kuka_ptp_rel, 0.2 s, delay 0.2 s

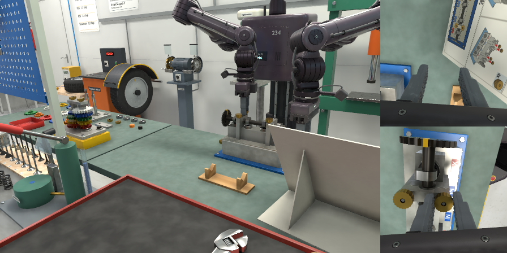R joints 116 13 -110 122 -65 14 97, 334 -6 1044, 0 0 -100, -98 -17 0, 24. L joints 111 46 -118 91 -76 13 43, 522 278 1039, 0 0 -100, 100 -1 0, 42. Torso joints 814. Base. Camera 1321 495 1360, -74 -59 -32, -61 79 -5

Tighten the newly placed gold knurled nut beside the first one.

R: PTP_REL {A1 0.00, A2 0.00, A3 -0.14, A4 -0.31, A5 0.02, A6 0.22, A7 -0.42}
R: GRIP(38.6)
L: PTP_REL {A1 -0.05, A2 -0.09, A3 -0.01, A4 -0.15, A5 0.01, A6 0.05, A7 -0.06}
